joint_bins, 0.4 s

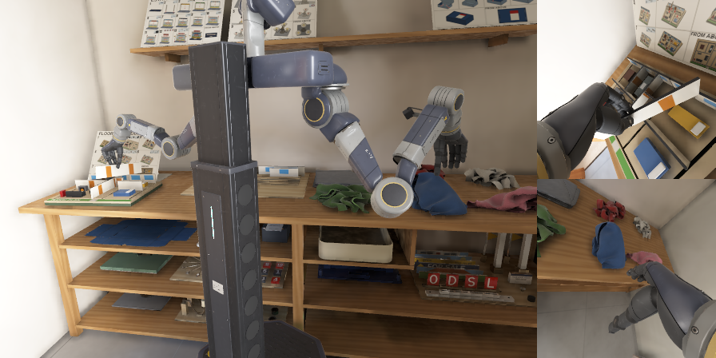R joints 93 47 -43 110 61 -102 -15, 351 -461 224, 0 0 -100, 100 0 0, 96, tips 15 -12 123, 21 106 124, 4 106 125, -13 107 122, -28 104 102. L joints 98 62 3 43 -8 -69 4, -27 853 146, -4 -2 -100, 26 -97 1, 1, tips 14 -39 124, 24 -54 126, 6 -55 125, -10 -43 56, -22 -41 51. Torso joints 557. Base. Camera -749 -699 477, 74 62 -26, 64 -77 -3

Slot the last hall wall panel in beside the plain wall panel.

128 128 128 128 128 128 128 255 128 128 128 128 128 128 128 128 128 128 128 128 128 128 128 132 139 128 100 121 144 139 1 128 128 128 128 128 128 128 128 128 128 128 128 128 128 128 128 128 128 128
